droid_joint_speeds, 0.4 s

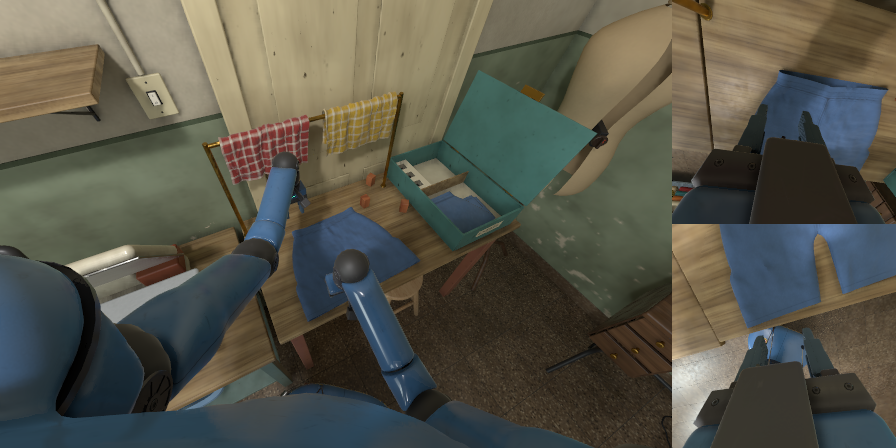R joints -40 8 107 -1 -103 9, 415 64 177, 17 12 -98, 52 -86 -2, 52. L joints 6 41 55 -2 -94 33, 672 286 178, 4 3 -100, 63 -77 0, 46. Torso joints 785. Base. Head 12 53. Camera 104 15 904, 59 12 -79, 20 -98 0

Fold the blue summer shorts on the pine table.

[-0.41, 0.13, -0.19, -0.11, 0.16, 0.04, 0.53, 0.02, 0.07, -0.13, 0.00, 0.05, 0.01, 0.54, 0.000, 0.000, 0.000, 0.000, 0.00, 0.00]
